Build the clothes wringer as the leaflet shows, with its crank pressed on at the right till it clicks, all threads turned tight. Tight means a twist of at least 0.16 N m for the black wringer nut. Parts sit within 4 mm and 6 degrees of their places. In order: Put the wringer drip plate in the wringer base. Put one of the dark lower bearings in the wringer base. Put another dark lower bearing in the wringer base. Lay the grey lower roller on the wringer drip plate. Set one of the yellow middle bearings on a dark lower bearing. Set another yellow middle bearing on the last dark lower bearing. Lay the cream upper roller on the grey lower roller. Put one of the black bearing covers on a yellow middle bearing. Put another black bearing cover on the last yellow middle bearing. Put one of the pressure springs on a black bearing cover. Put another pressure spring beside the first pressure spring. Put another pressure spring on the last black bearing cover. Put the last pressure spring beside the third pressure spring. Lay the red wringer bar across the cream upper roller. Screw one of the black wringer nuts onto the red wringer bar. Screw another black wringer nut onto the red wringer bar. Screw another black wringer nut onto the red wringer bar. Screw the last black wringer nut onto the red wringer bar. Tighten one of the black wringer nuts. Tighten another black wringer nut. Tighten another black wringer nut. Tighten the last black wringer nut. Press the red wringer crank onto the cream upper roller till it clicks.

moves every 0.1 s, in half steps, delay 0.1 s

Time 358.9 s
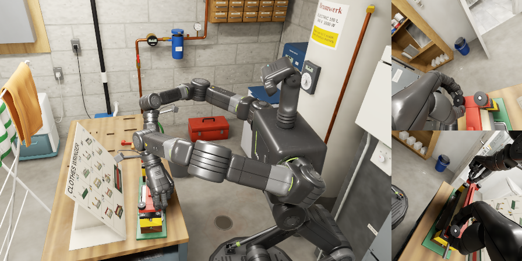C533 R467680487500600500513500401019t516530624i524564625m506564625r490541563l479539557e512640567 L475680420500600500449500586019t515471624i525437626m506436625r490460563l479461557e516610391

R503496498500504500500t500517495 L502496499500502500500t501487496i498508497m500506498l501500498
R503496498500532500500r500500497l500500498 L502498499500532500500t501485495i498509497m500507497r500500497l500500498
R502498499501570502500r500500497l500500498e530478533 L503498498501570502500t501486496m500506497l500500498
R503498498501592502500 L503498498501590502500t501488497i499508498m500505498r500499497l500500498
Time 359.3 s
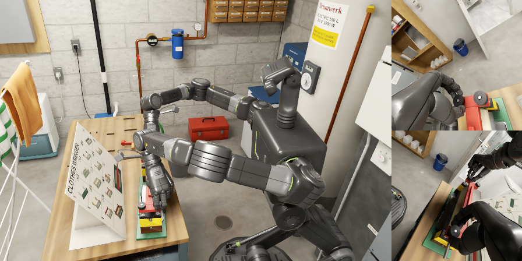C533 R467680487501600500505500400019t515530624i523563625m506564625r490541560l479540554e513640568 L475680420500600500456501590019t515471624i524437626m506436625r490460560l479461555e516610391

R501496497498592501500e532464530 L503498498500592500500l500499498
R501498497498588501500t503517495r500501498l500501498 L501498497500588500500t500486496m500505498r500499498l500499498
R501496497500586500500 L501498497500586500500t500484495i498509497m499506498r500499498
R501498497500588500500e494486490 L501498497500586500500t500482495i498510497m499507498l500499499e529488447
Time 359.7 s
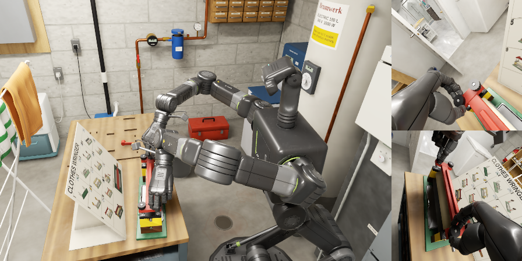C533 R467680487500600500445500417019t514530624i524563625m506564625r490541558l479540552e519633574 L476680420500600500518500598019t516471624i524437626m506437625r490459558l479460552e521605384

R501498497500586500500r499501499l500501499e479514480 L502498499500584500500t499488497i499508498m500505499r500499499l500499499
R500496500500560500500 L502496499500558500500i499507498r499499499
hold
R500496500 L502498499m500504498
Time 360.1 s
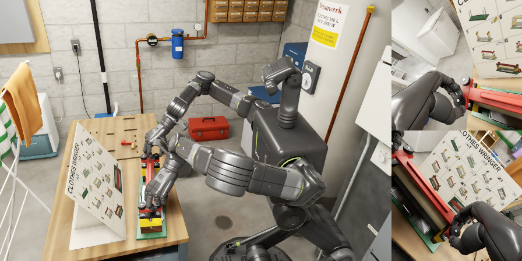C533 R467680487500600500409500459019t514530624i524563625m506564625r490542556l478542551e517633572 L476680420500600500568500573019t516471624i524438626m506437626r490458556l478459551e526603373

Lt500487496r500499500
hold
R500496500500506500500t504524491i498488496m500489495r500501500l500500501 L502498499500506500500t501482494i498510497m500507497
R500496500500520500500t505531487i498485495m500486494 L502498499500518500500t501477492i498512496m500509496
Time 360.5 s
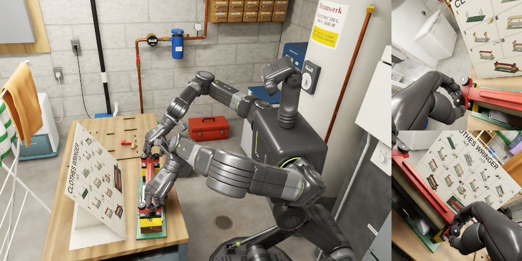C533 R467680487500600500409500459019t514530624i524563625m506564625r490542556l478542551e517633571 L476680420500600500568500574019t516471624i524437626m506437625r490457556l478459551e526603373

R502496499501530502500i498484495 L502498499500530500500t501477492
R502496499501534502500t504531487 L502496499501534502500t501476492i498513496m499510496
R501496497500534500500m499486494l501500499 L502496499501534502500
R500496500500534500500 L502498499500534500500
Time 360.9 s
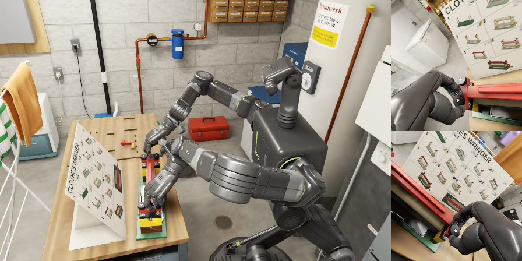C533 R467680487500600500403500476018t514531624i525562625m506564625r490543556l478542551e515632569 L476680420500600500580500560018t516471624i525438626m506437625r490457556l478459551e528604369

R500496500500534500500 L502498499500534500500e518502472
R500496500500534500500t508531487 L502498499500534500500
R501496502500534500500 L502496499500534500500
R501496502502534499500 L502498499500532500500t501473490i497514495m500511496
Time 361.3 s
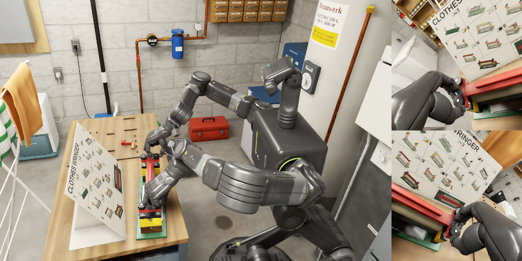C533 R467680487500600500400500500017t511531624i525561625m505564625r490543556l478542551e511631564 L476680420500600500592500539018t516471624i525438626m505437625r490457556l478459551e532605363

R501496502502536499500 L502498499500534500500t502470488i497516494m500512495
R503498501500498500500t510532486m500485493 L503498501500498500500t502468486i496517493m500513494
hold
Rt512532486i496486494
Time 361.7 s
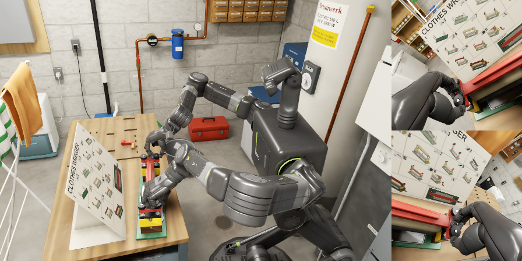C533 R467680486500600500401500516017t510531624i525561625m506564625r490543556l478542551e509631561 L476680420500600500597500524017t516470624i525438626m506438625r490457556l478459551e534607359

Lm500514494
hold
L502498499500500500500t504470488
L501496497500510500500t503477492i498513495m500510496r500500499l500499499
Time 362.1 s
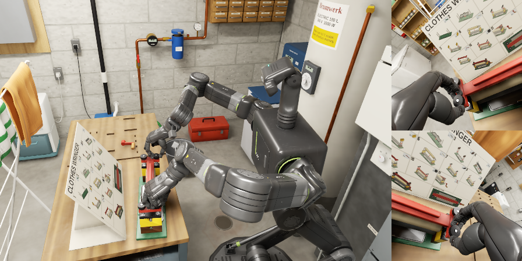C533 R467680487500600500401500510017t512531624i524562625m506564625r490543556l478542551e510631562 L476680420500600500596500529018t514470624i523438626m506437625r490457556l478459551e533607360

Rt511531487i497484494 L501496497500522500500
L501496497500530500500e518506475
L502496499500532500500t501473490i498516495m500511496
L502496499501534502500t502469488i497517494m499513495l501500501
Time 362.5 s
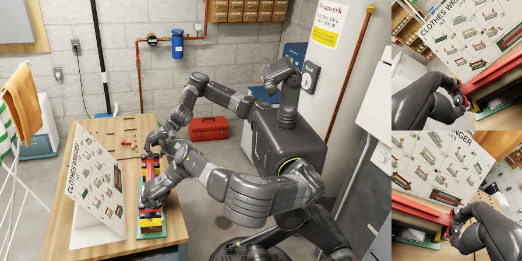C533 R467680487500600500401500510017t513531624i524562625m506564625r490543556l478542551e510631562 L476680420500600500599500516018t516471624i524438625m506437625r490457555l478458550e535608357

L502496499501534502500t502468486i497518493m499514494
Rt511532486 L502496499500534500500t501470488i497516494m499512494
L502496499500532500500t501468486i497518493m500513494
L502496499500526500500
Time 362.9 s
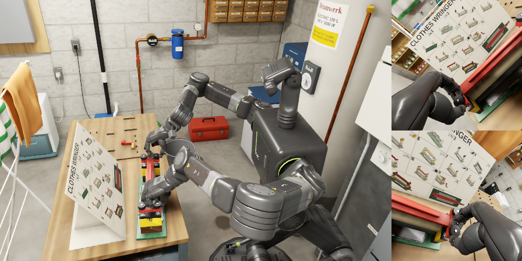C533 R467680487500600500401500510017t513531624i524562625m506564625r490543556l478542551e510631562 L476680420500600500600500493017t516470624i524438626m505438625r490457555l478458551e539611352

L502496499500518500500e508502490
L502496499500514500500
Rt512532486i496483494 L502496499500512500500
L502496499502510499500
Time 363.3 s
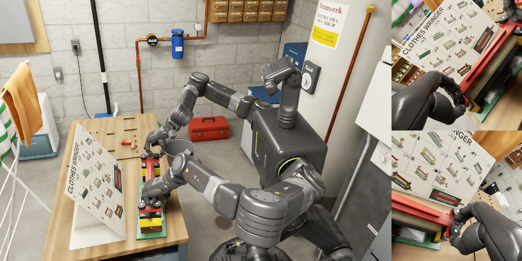C533 R467680487500600500401500510017t513531624i524562625m506564625r490543556l478542551e510631562 L476680420500600500597500477017t517470624i524438626m505438625r490457555l478458551e540612349

R502498499500500500500 L503498501500496500500
hold
R503498501
hold
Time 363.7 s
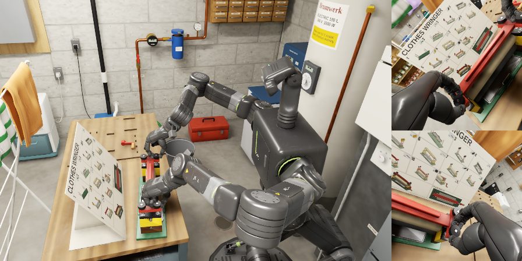C533 R467680487500600500400500510018t515531624i523563626m506564625r490543556l478542551e510631562 L476680420500600500597500477017t516470624i524438626m506438625r490457555l478458551e540612349

hold
L502496499500512500500
L500496500500526500500
L500496500502532499500
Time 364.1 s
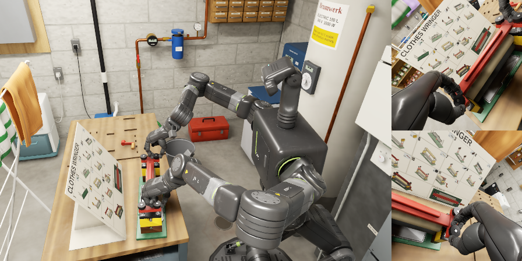C533 R467680487500600500400500510018t515531624i523563626m506564625r490543556l478542551e510631562 L476680420500600500596500472017t517470624i524438626m505438625r490457555l478458551e541612349

L502496499500532500500t499468486
L503496501501524502500
L503496501501516502500
R503498501500500500500 L503498501500498500500t497469487m500512495
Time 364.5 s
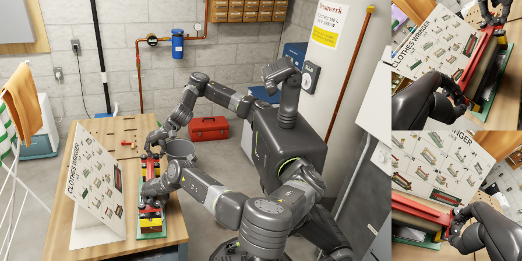C533 R467680487500600500400500510018t516531624i523563626m506564625r490543556l478542551e510631562 L476680420500600500589500455017t518470624i524437626m505438625r490457555l478458551e542615346

hold
hold
Rt499527488i498483493
Rt492520492i498483493m500484493 Lt496469487
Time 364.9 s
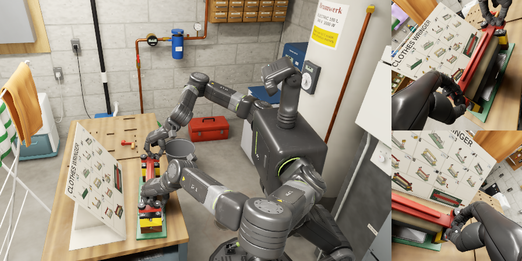C533 R466680486500600499400500509003t529544620i522560625m506563624r490543556l478542551e510631562 L476680420500600500590500457017t518470624i524437626m505438625r490457555l478458551e542615346

Rt490510496i499487495m500487495
hold
Rt494509496
R503496501t493501500i500494498m499498499r500499502l500499501
Rt490485505i501504500m500508502r500497504l501499503
R503496501t488474507i501511501m500514503r500498508l501498507
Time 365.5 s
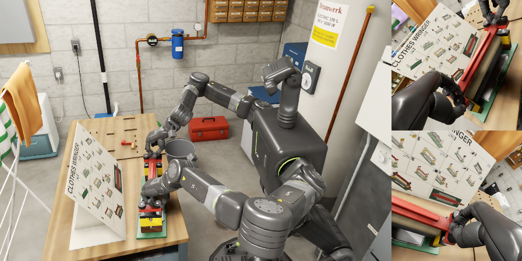C533 R467680487500600500400500510000t528551617i523557624m506554622r490542557l478541551e510631562 L476680420500600500590500457017t517470624i524438626m505438625r490457555l478458551e542615346

R503496501502500499500t488473507i501511501m501515503r500499507l500499505
Rt486469507l500499503
R507498503502494499500t484465507i501510502m501512503r500500502l500500502 Lt496469486
R509500504499464498500t482460506i501511502m501512503r500500502
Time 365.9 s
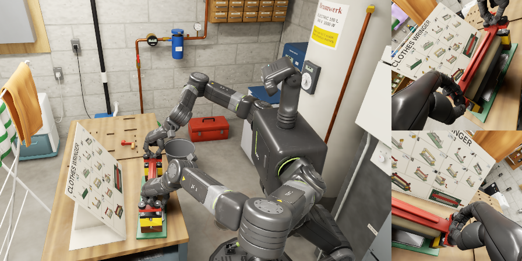C533 R466680486500600500401500510000t526548618i523561624m506562623r490540564l478540557e510631562 L476680420500600500590500456017t517470624i524437626m505438625r490457555l478458551e542615346

R510502505501430497500t479456505i501513502m501513503l500500502
R511502503501410497500t476452504i502515502m502515504
R513502502501410497500t475450504i502515502m502518506e537514545
R509516511501442497500t478458501i500501500m502513504e526512531
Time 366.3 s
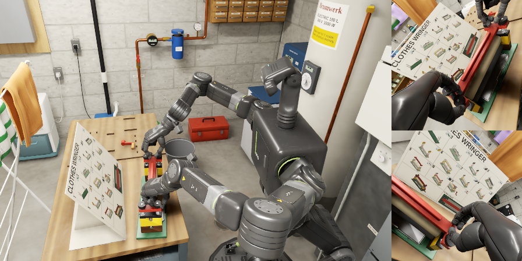C533 R466678486498600500404498472015t521539620i524572626m506566623r490540566l478539559e514633569 L476680420500600500590500456017t515470624i524437626m505438626r490457555l478458551e542615346

Rt489479499i500495500e511512514
Rt506514502i499494500
Rt512523503i500496500
Rt513521502m500508504
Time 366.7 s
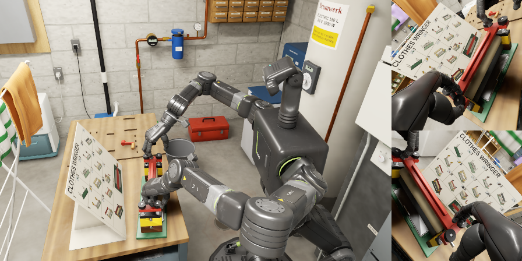C533 R467678487498600499414498449053t501503623i524571626m507571624r490540566l478539559e518634573 L476680420500600500590500457017t514469624i524437626m505437626r490457555l478458551e542615346

Rt508511500
Rm499508504
R505516504t504505500
R513516506t503503499i500498499m499507503
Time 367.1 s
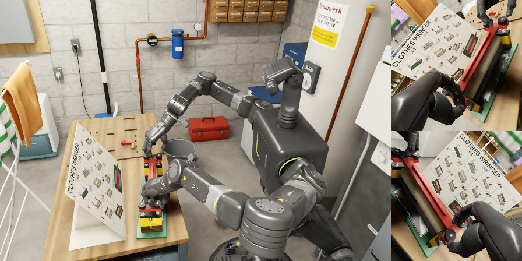C533 R467678487497600499414497448035t513521625i524570626m507571625r490540566l478539559e518634574 L476680420500600500590500457017t514469624i524437626m505437626r490457555l478458551e542615346

R515516505t502502500i500494500m499496501
R508508505m499492499
Rt500499500i500495500m499491498
R501502502501500497500i500494500m500492499 L499498498500502500500
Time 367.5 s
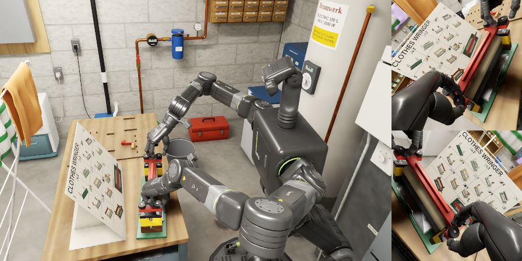C533 R469680487499600500414499448029t515523625i524565626m506569627r490540566l478539559e519635574 L476680420500600500590500457017t514470624i524437626m505438626r490457555l478458551e542615346

Ri500498500m500494500
Rm500494500
Rt500506499i499496498m500498498r500500499
Rt501517496i498490497m500494496r500500497l501500498 Lt499469488i497519493m500513494
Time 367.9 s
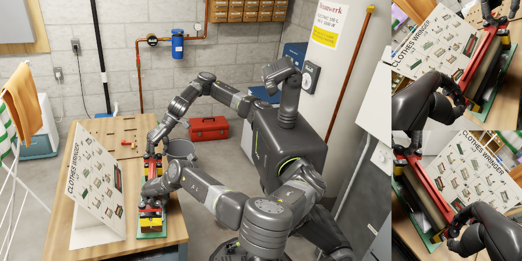C533 R469680487500600500414500448025t515523624i525564626m506562627r490540566l478539559e519635574 L476680420500600500590500456017t514470624i524437626m505438626r490457555l478458551e542615346

Rt502527492i497485495m499488494
Rt503529489i497483494m499485493r500500497l501501497
Ri497483493r500500497
Rt503528489i497481493m500485493r500500497l500500498
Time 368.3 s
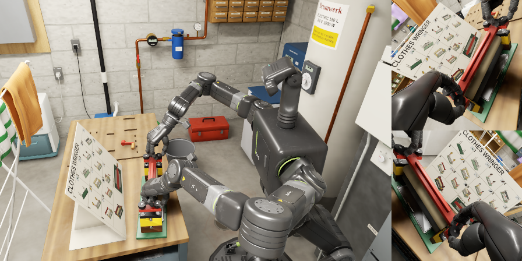C533 R469680487500600500414500448018t515529623i524562626m506561625r490540563l479540556e519635574 L476680420500600500590500456017t514470624i525438626m505438625r490457555l478458551e542615346

Rr500500497l500500498
Rr500500497l500500498
Rl500501498
Rr500501497l500501498
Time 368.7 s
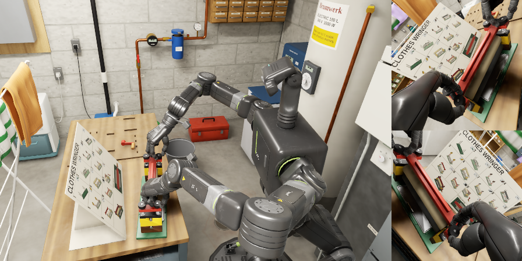C533 R469680488500600500414500449017t516529624i525562626m507561625r490540560l479540554e519635574 L476680420500600500590500456017t514470624i525438626m505438625r490457555l478458551e542615346

Lt500468486
R503498501500502500500
R503496501500514500500r500501499l500501498
R502496499500528500500
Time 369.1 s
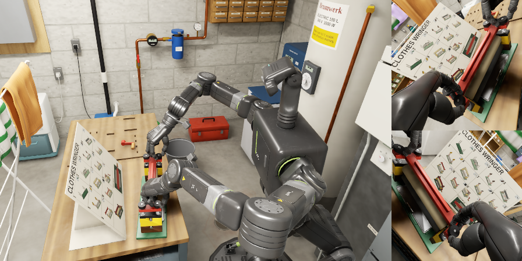C533 R469680488500600500413500450017t516529624i526562626m507561625r490541557l478541552e519635574 L476680420500600500590500456017t515470624i525438626m505438625r490457555l478458551e542615346

R502498499500534500500
R503498501501534502500r499501499
R503496501500534500500 Lt500469487i496520492
R503496501502532499500t508528489r500501499
